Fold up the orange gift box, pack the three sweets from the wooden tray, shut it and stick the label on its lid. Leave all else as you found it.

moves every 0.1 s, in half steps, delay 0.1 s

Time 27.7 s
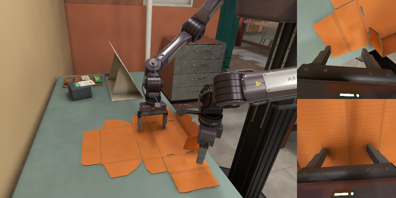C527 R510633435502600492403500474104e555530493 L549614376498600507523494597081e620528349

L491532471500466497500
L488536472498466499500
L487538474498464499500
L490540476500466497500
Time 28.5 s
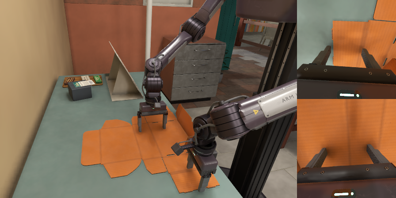C527 R510633435502600492403500474104e555530493 L545632365499600506477494597081e615532355

R506520499 L496504517
L495504521502500501500
hold
L498500513
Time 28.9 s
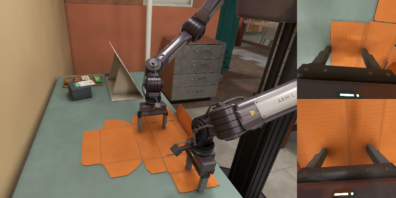C527 R510633435502600493403500474104e555529493 L544633367499600504475496597082e615532356

L498490513
L498480513
L497470518
L498464520
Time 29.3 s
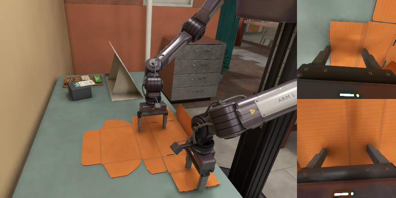C527 R510633435502600493403500474104e555530493 L544631367499600504475496597082e616532356

L494464525e501498496
L494464530
L492464536
R504520501 L491468540504502501486
